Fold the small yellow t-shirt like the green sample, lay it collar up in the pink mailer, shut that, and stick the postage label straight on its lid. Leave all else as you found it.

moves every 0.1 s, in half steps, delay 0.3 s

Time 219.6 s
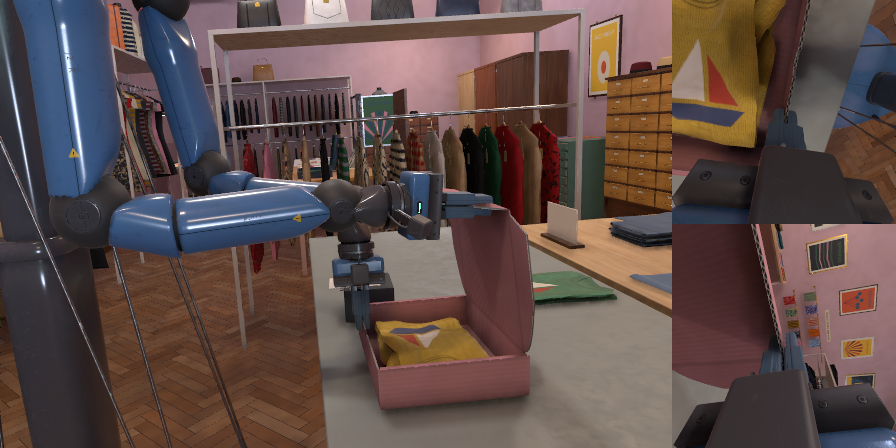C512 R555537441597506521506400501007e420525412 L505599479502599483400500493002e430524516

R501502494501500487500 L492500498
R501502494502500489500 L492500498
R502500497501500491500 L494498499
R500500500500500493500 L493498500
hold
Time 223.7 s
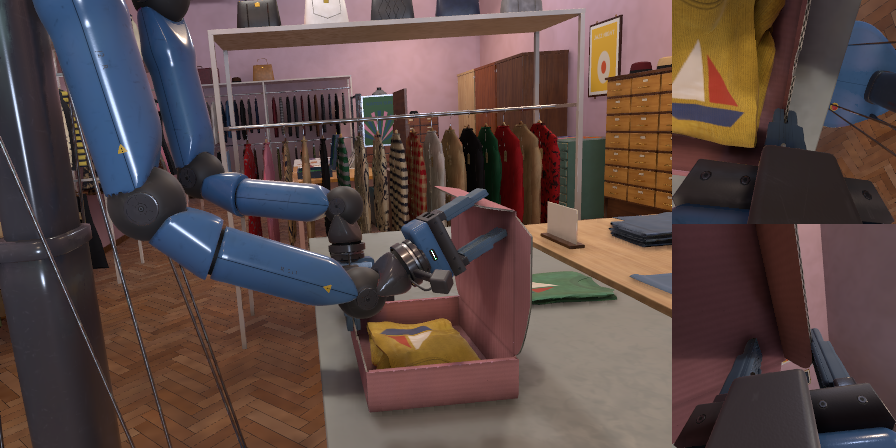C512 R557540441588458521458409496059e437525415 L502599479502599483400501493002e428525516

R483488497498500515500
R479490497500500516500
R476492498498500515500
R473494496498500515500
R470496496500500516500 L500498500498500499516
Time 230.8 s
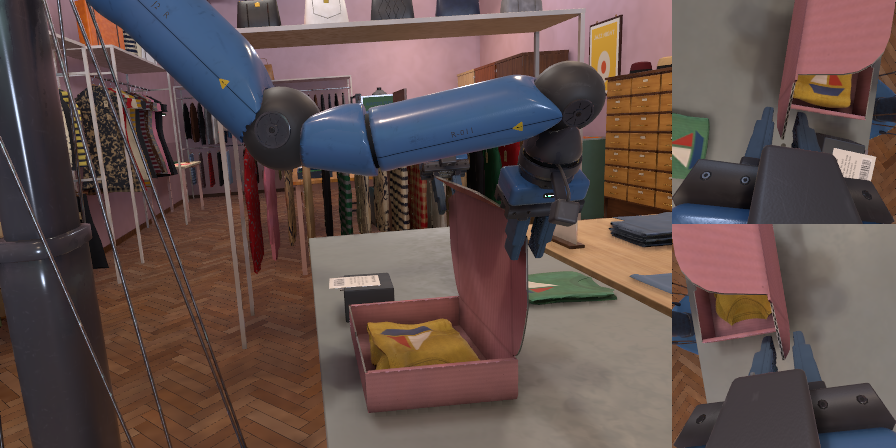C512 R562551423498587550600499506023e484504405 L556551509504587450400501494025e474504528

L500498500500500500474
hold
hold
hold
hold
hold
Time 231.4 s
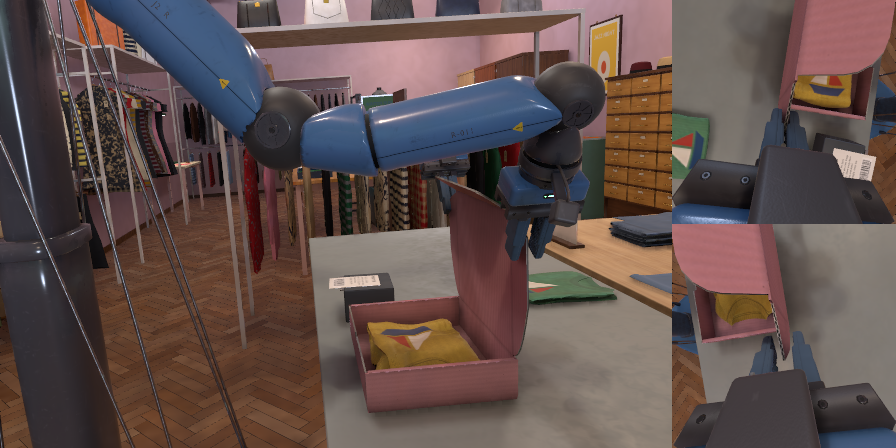C512 R562552423497587550600499506015e484504405 L556551509504587450400501494006e475504528

hold
hold
L498500499
hold
L497500501
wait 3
R497498501501506498500 L497500498500494500500
R496498500501512498500 L497500498498488499500
R493498500501514498500 L494500499498484499500
R493498500500514500500 L494500499500484500500
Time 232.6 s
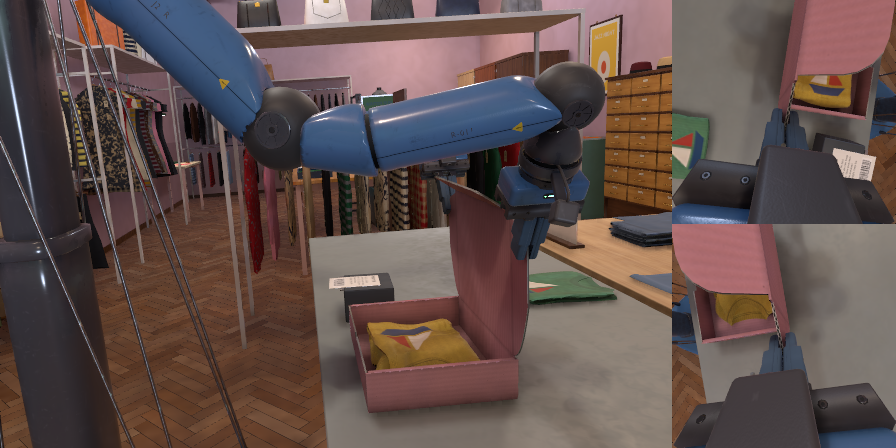C512 R562552423498587550600499507006e484504405 L556551509504587450400501494006e474504528

R493500500500516500500 L494500499500482500500
R495500501500520500500 L495500497500482500500
R492500502502520501500 L493500496500480500500
R494500503502520501500 L493500496500478500500
R493500505500522500500 L491500495500478500500
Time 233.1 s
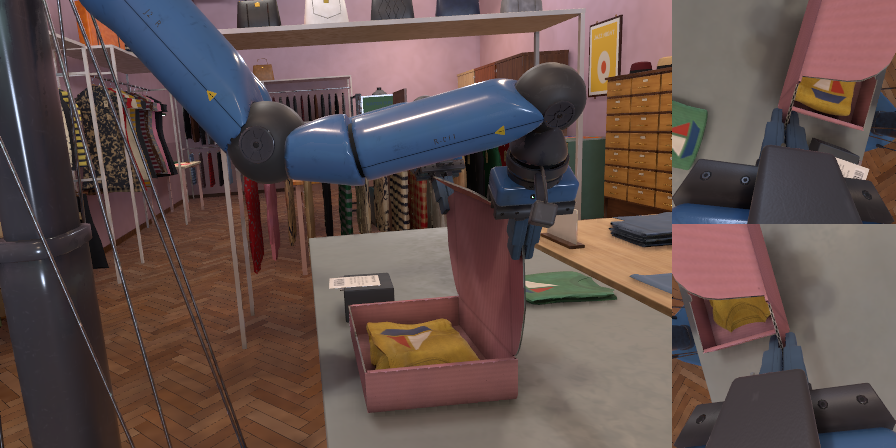C512 R560551423506587550600498491006e477509405 L554551509512586451402501478006e468509527

R491500504500524500500 L491500495500478500500
R490498506500526500500 L492500493500476500500
R492500507500526500500 L492500493500474500500
R493500508500526500500 L491502492500472500500
R493500508501526498500 L492502490500472500500
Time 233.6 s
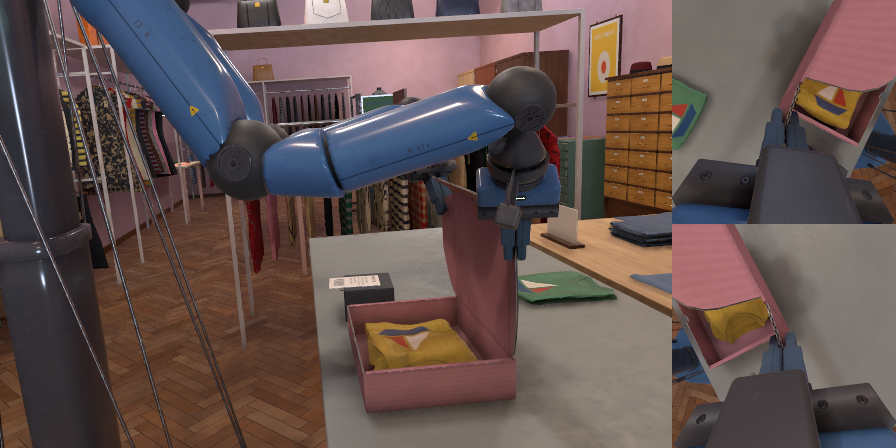C512 R558552423515586548596499473006e471513406 L553551509521586454408502461006e462513526

R490500508501528498500 L493502489500472500500
R489500510500528500500 L493502489500472500500
R491500511500528500500 L491502488498472499500
R491500511501528498500 L489502487498472499500
R488502512502528497500 L489502487499472497500
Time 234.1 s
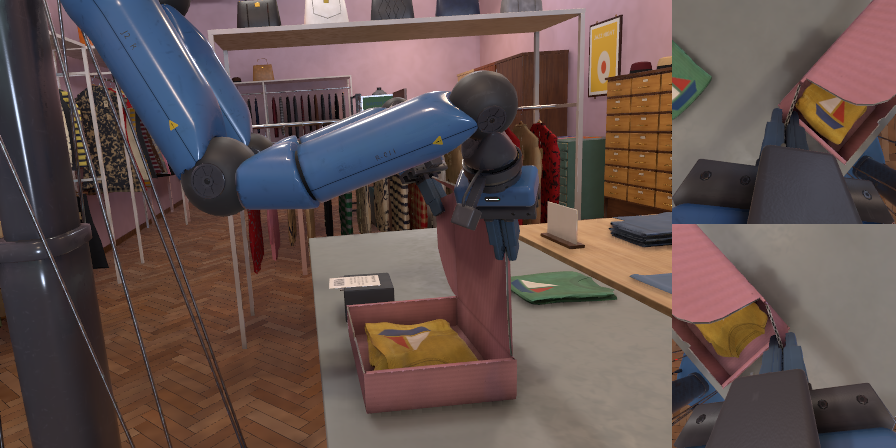C512 R556552423527586543586498449006e463517408 L551551508533586461421502438006e454517524

R487502514502528497500 L490502485499472497500
R487500514502528497500 L490502485499472497500
R488500512502528497500 L490502485499472497500
R490502513502528497500 L489504487498472496500
R490502513502528497500 L489504487498472496500
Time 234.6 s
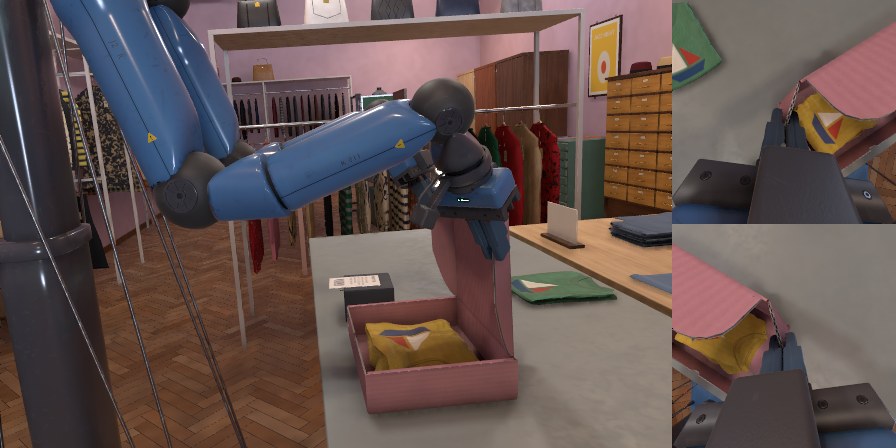C512 R553552425541585534567497426006e451522411 L548552506545585472444502417006e443521521

R488502512502528497500 L491504488498472496500
R489502510502526497500 L491504488498474496500
R491502511503526495500 L491506488500476496500
R491502511503526495500 L491506488500476496500
R489504510503524495500 L491506488498476496500
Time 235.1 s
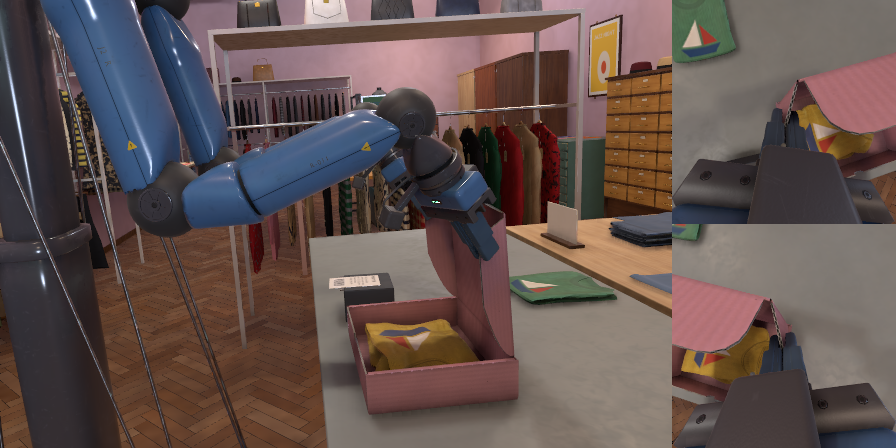C512 R550552427551583522544497410006e442524413 L545552503554583484469502405006e436523519

R491504511503522495500 L491506488496476495500
R491504511502522497500 L493506489499478495500
R492504509503520495500 L493506489499480495500
R492504507503520495500 L493508489498480496500
R492504507503518495500 L492508490496482495500
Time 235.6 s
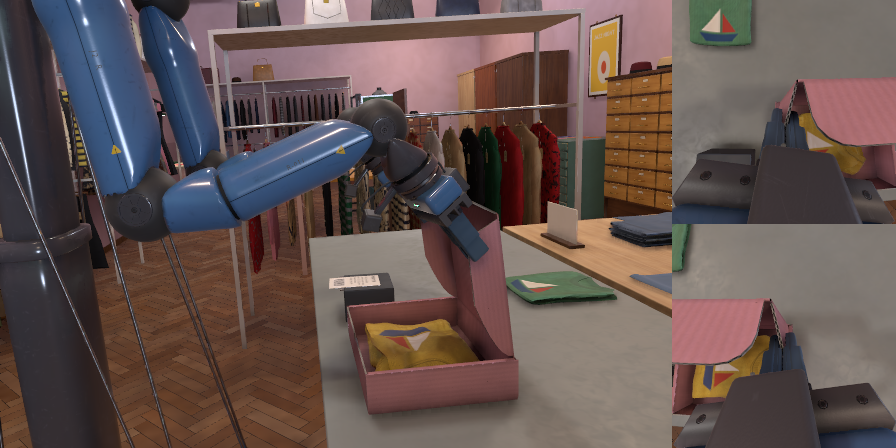C512 R547553429559580512521498402006e435525414 L543552501560580496492502400006e431524518

R492506507503516495500 L493508492497484494500
R492506507503516495500 L493508492499484495500
R492506507503514495500 L493508492499486495500
R493506508503512495500 L493508492498490496500
L497508494499494497500
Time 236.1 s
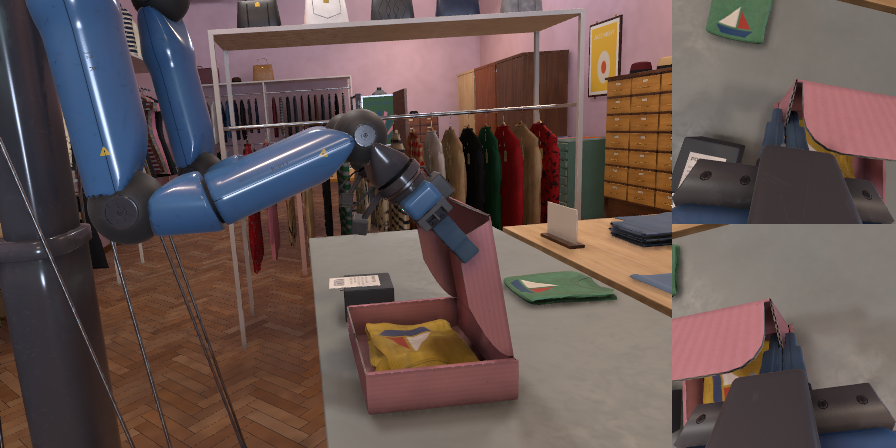C512 R545554431564577504505501400006e431525414 L541553499564576505508500400006e427525518

hold
R501502503
hold
L501506498
R499504502498498499500 L499510497499504502500
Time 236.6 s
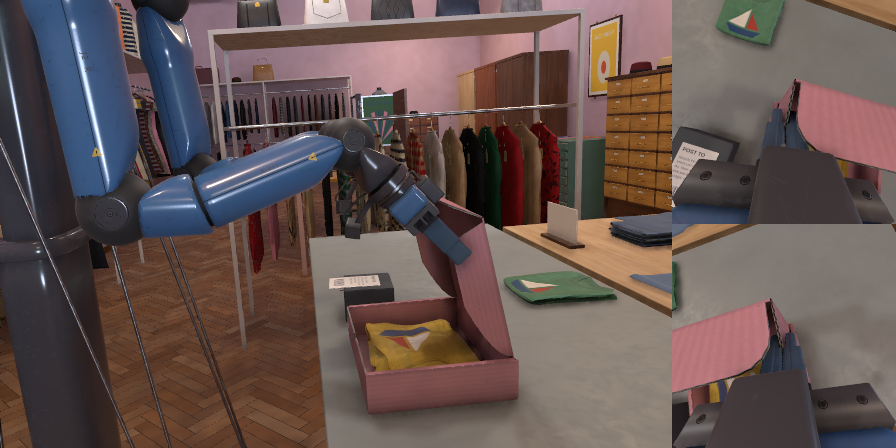C512 R543554432567574500496503400006e428525413 L539554498567574510517498401006e425525518

R499508502497496498500 L497514498
R495510501499496495500 L494516499501504498500
R492510502500498493500 L492518498501502494500
R487514502499500490500 L489520498501500491500
R486514501500500488500 L487522499501500491500
R483516502501498487500 L485524498502502489500
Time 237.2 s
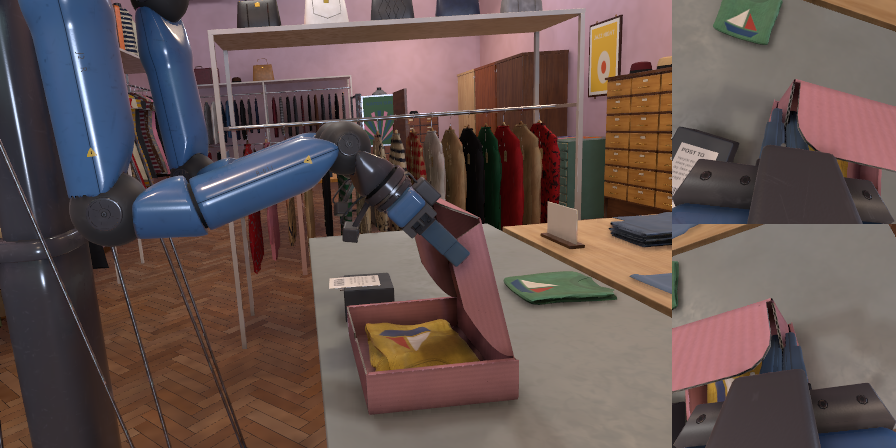C512 R542555431569572500498502400006e425525413 L538554498568572509515497401006e423525518

R483518502501498487500 L483524497503502488500
R483518502499498486500 L483524497501500487500
R483520502499500486500 L485524498501500487500
R483520502499500486500 L485524498501502487500
R484520500499500486500 L483524497501502487500
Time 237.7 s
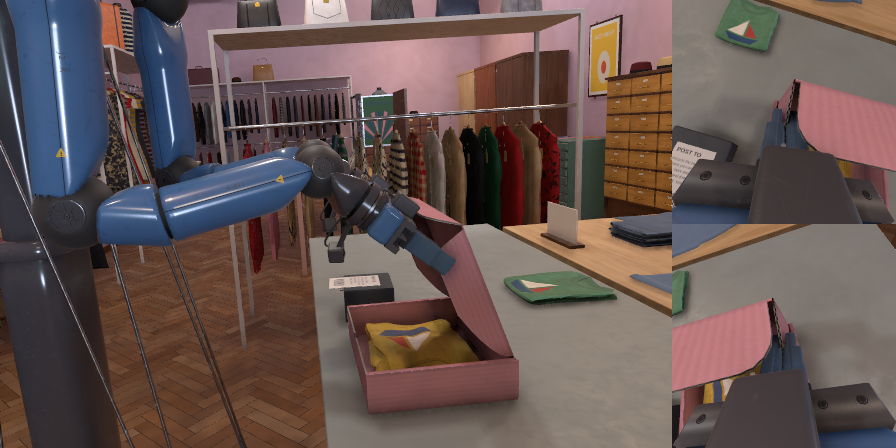C512 R537557431578563501498503400002e415525410 L533557498577563509515497401006e414525522

R484518500498500487500 L485522498501500487500
R486516501499500490500 L487520499503500488500
R488516500498500492500 L487520499502500489500
R488514500498500492500 L488520497501500491500
R488514500498500492500 L489518498501500491500
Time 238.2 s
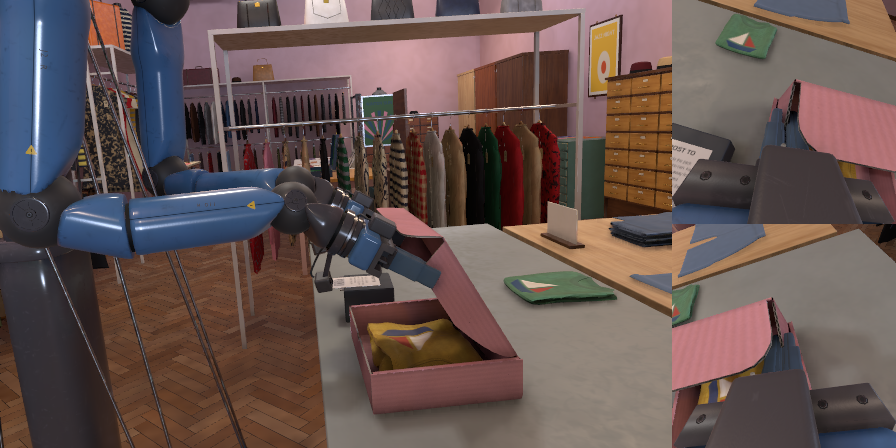C512 R532562431587550501499505400003e406523407 L528562497585551510514495401006e406524526

R490514501498500492500 L489518498501500491500
R490514501498500492500 L490518497501500491500
R490514501498500492500 L490516497501500491500
R490514501498500492500 L492516498501502491500
R490514501498500492500 L492516498501502491500
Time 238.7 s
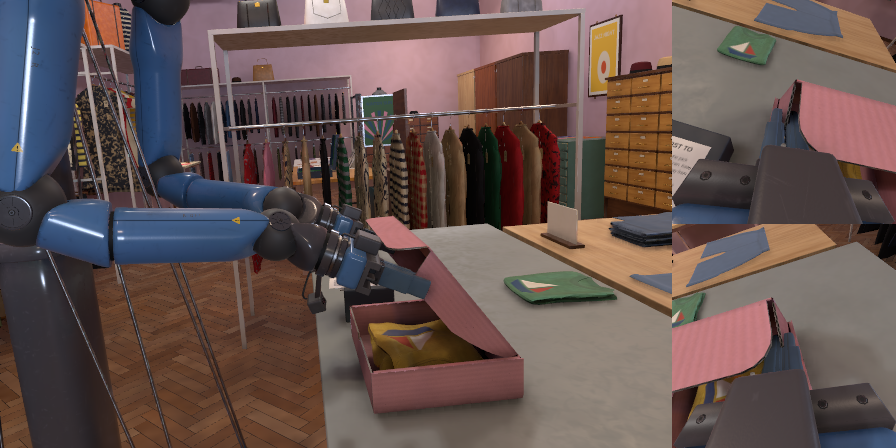C512 R529565431592540502499506400003e402522405 L524565497590541510514495401006e403524528

R490514501498500492500 L491516499502500492500
R490514501500500493500 L490516497501500491500
R491516499500500493500 L490516497501500491500
R492516502499500490500 L492516498501500491500
R491518499499502490500 L492518498502500489500
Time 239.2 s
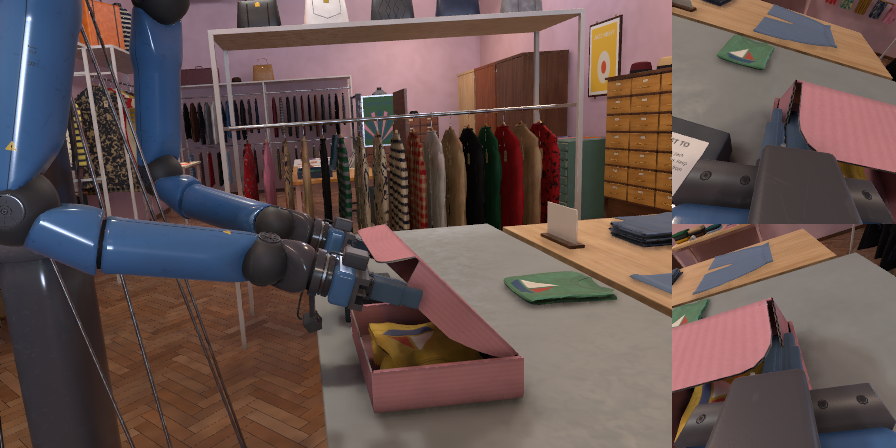C512 R526569430595531502500506400003e400521404 L522569497594533511513494401006e402524530

R491518499499500490500 L492516498502502489500
R491518499499500490500 L492518498502502489500
R493518500499500490500 L492518498502500489500
R493518500498500487500 L492518498500500488500
R493518500498500487500 L492518498500500488500
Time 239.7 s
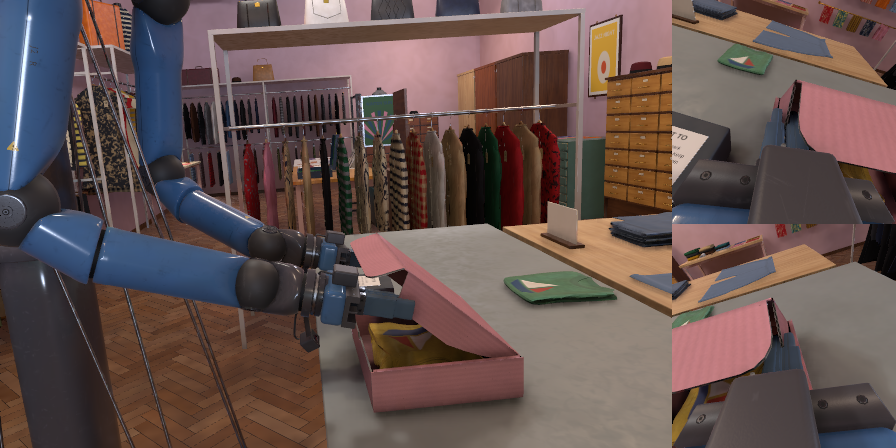C512 R523573430598521502501507400003e401521403 L519573497597522510512493401006e403524530

R493518500500502488500 L492520498503500488500
R495516501500500488500 L492518498503500488500
R496516500499500490500 L493516496502500489500
R496514500499500490500 L493514496501502491500
R497512501498500492500 L495512497501502491500
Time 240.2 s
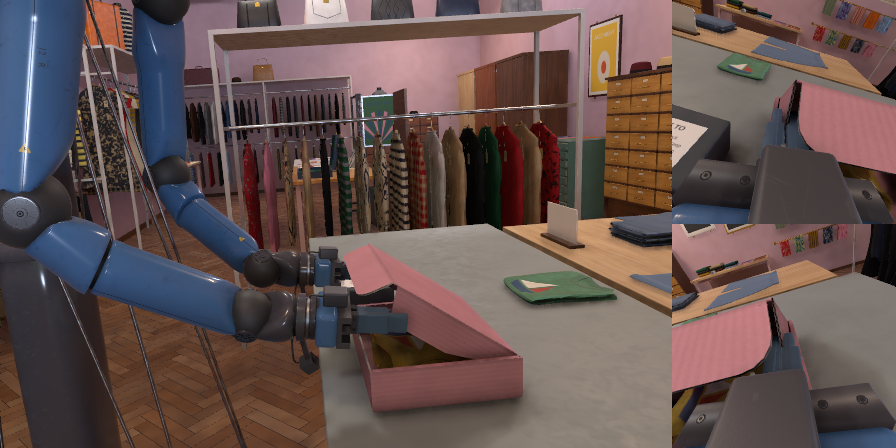C512 R521577430599510502501508400003e405522404 L517578497599511511512493401006e406524528

R497508501498500492500 L497510498500500493500
L498506496500500496500
R500502500499502497500 L499504497
hold
hold
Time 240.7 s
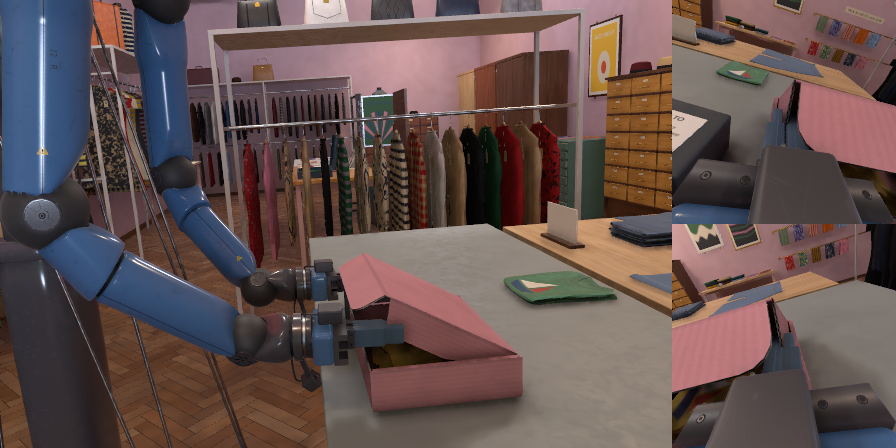C512 R520581430600502503503508400003e409523406 L515581497599502511511492401006e410525525

hold
R502498497492496498500 L500502500507502500500
R503498495488494497500 L499502502514504499510
R502498492486492496500 L500502504516506500509
R502498492488492497500 L497500505513506501500
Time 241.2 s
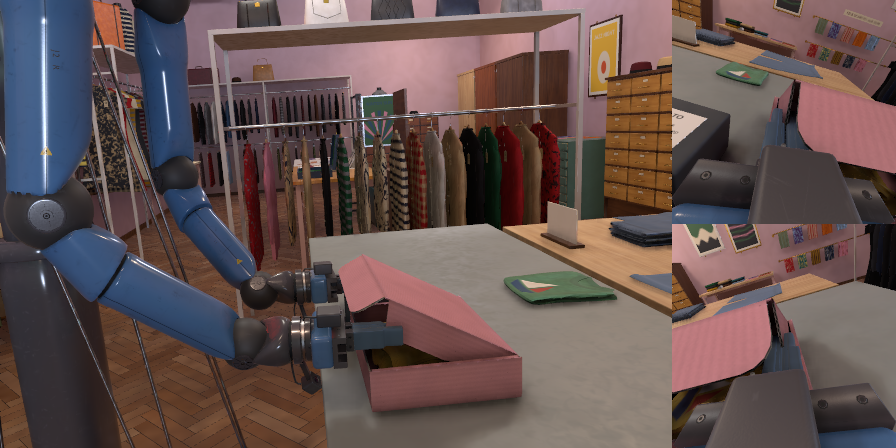C512 R519582430600501503503508400003e410524406 L515582496599501510511492401006e411525525

R500500496 L489500503
R499498497498500499500 L478500501501500503500
L468498500498498508500
L459500499496498511500
L462500498496500511500
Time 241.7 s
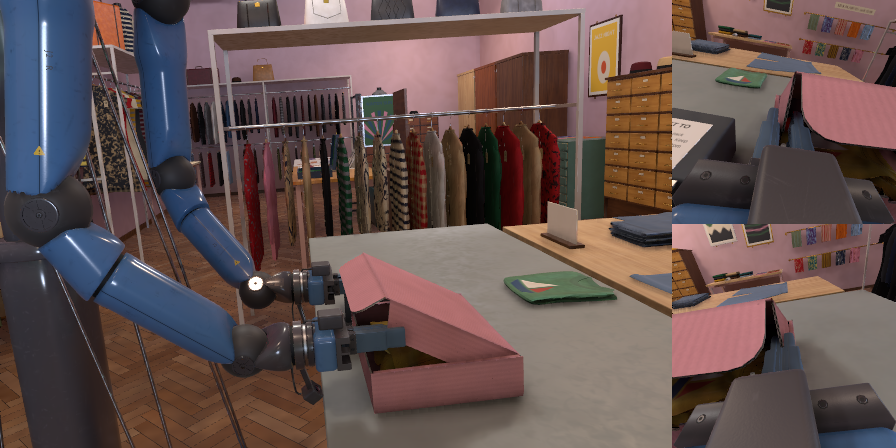C512 R520582429600500509509498400003e408523408 L513582497600501507507503400015e409525526

L469498501496500514500
R500500500 L479498508499498518500
L488498516500498521500
L493498524498500524500
L495496529498500527497
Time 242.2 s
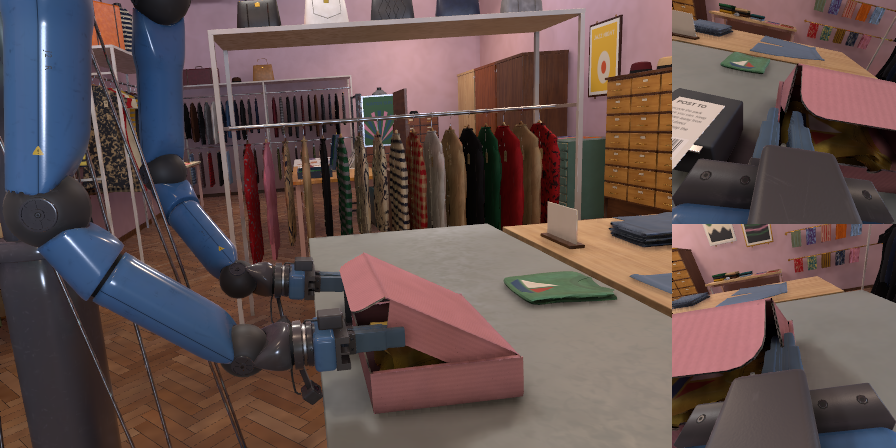C512 R520582428600500509509498400003e408523408 L504582498599513507508500400015e402523534

L495494529498500527500
L496490523498500527500
L500484516500500528497
L500478512501500526500
L502470508501502526500
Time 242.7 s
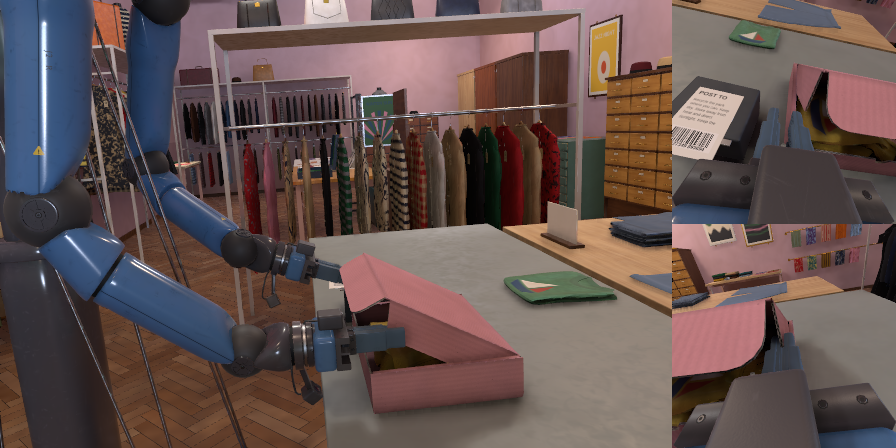C512 R520582428600500509509498400003e408523408 L502581504593537508508500400012e391520539

L502464508503504527497
L501460505505504526500
L502460504505506526500
L504464500506506525500
L507468500506508525500
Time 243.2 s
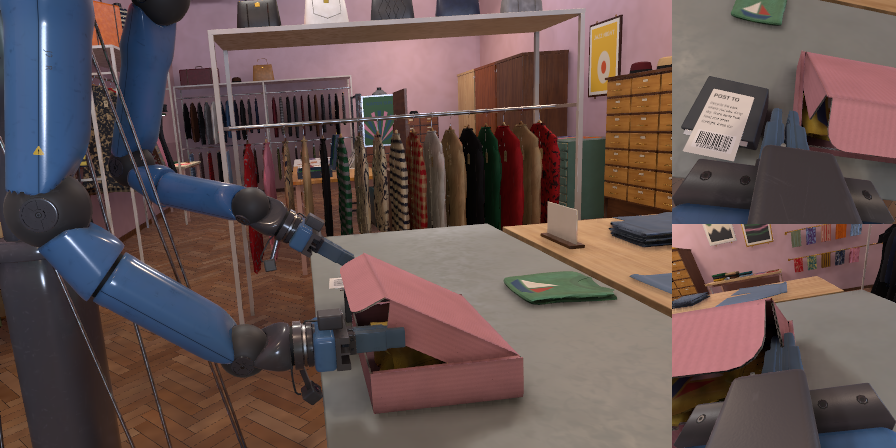C512 R520582428600500509509498400003e408523408 L502573507581558507506503400007e384518535

L508472498507510523500
L510474494508512521503
L515476490510516522503
L520478486513518521493
L523480481516522521500
